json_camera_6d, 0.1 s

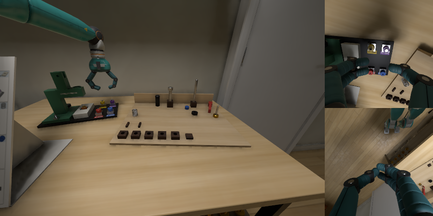R 352 -28 -98, 0 90 44, -80 -27 54, 0, tips 0 -7 145, 12 3 146, -12 3 146. L -299 -97 561, -1 93 38, 94 -12 31, 38, tips 0 28 130, 12 -27 130, -12 -28 131. Base. Head 37 26. Camera 268, 0 -90 -44
{"right": {"position": [0.352, -0.028, -0.098], "rotation": [-0.599, 0.352, -0.720, -0.801, -0.268, 0.535], "gripper": 0.000, "thumb": [0.000, -0.007, 0.145], "index": [0.012, 0.003, 0.146], "middle": [-0.012, 0.003, 0.146]}, "left": {"position": [-0.299, -0.097, 0.561], "rotation": [-0.328, -0.360, 0.873, 0.945, -0.119, 0.306], "gripper": 0.038, "thumb": [0.000, 0.028, 0.130], "index": [0.012, -0.027, 0.130], "middle": [-0.012, -0.028, 0.131]}, "base": [0.000, 0.000, 0.000], "head": [0.644, 0.454]}

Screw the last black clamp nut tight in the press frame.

{"right": {"position": [0.352, -0.028, -0.098], "rotation": [-0.599, 0.352, -0.720, -0.801, -0.268, 0.535], "gripper": 0.000, "thumb": [0.000, -0.006, 0.145], "index": [0.012, 0.002, 0.146], "middle": [-0.012, 0.002, 0.146]}, "left": {"position": [-0.237, -0.088, 0.551], "rotation": [-0.589, -0.314, 0.744, 0.808, -0.242, 0.538], "gripper": 0.039, "thumb": [0.000, 0.028, 0.130], "index": [0.012, -0.027, 0.130], "middle": [-0.012, -0.028, 0.131]}, "base": [0.000, 0.000, 0.000], "head": [0.644, 0.454]}
